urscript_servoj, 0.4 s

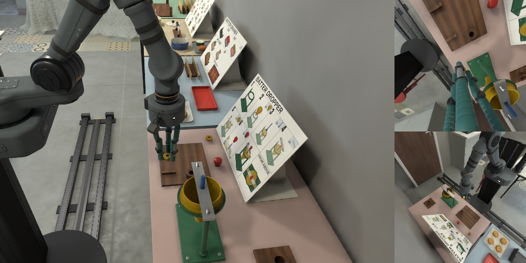R joints -9 25 26 129 -7 29 -128, 489 -55 923, 0 0 -100, 97 25 0, 27. Torso joints 796. Base. Camera 426 -753 1541, 17 78 -60, 98 -18 5
servoj([-0.1538, 0.4397, 0.4591, 2.2547, -0.1194, 0.5023, -2.2405])
rq_move(201)
set_torso([0.796])
set_base([0.000, 0.000, 0.0000])

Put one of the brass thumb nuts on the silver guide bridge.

servoj([0.0304, 0.2937, 0.4312, 1.8852, -0.2598, 0.9746, -2.5924])
rq_move(255)
